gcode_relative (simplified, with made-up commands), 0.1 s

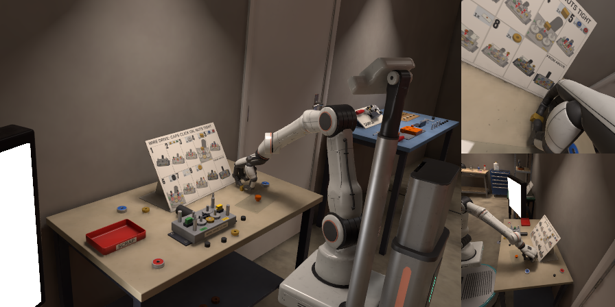R 619 -228 7, 0 0 -100, 97 -25 0, 0, tips 24 51 154, 26 81 156, 9 61 96, -14 57 86, -30 57 77. Base. Camera -326 1218 794, 55 -77 -34, -80 -60 6

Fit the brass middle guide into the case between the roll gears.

G91 G1 X-0.1 Y0.3 Z2.9 A0.0 B0.0 C0.0 S0.1
